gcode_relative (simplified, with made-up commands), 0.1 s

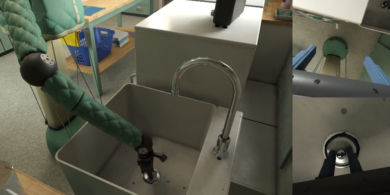R 862 -400 571, 17 6 -98, 32 -95 0, 27. L 543 -2 1284, 0 0 -100, 0 -100 0, 110. Camera 1124 -1002 1507, -35 73 -59, 90 43 0

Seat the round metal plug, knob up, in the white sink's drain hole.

T1 G91 G1 X0.2 Y0.0 Z9.1 A-0.4 B-0.2 C0.0 S51.8
T2 G91 G1 X0.0 Y0.1 Z0.0
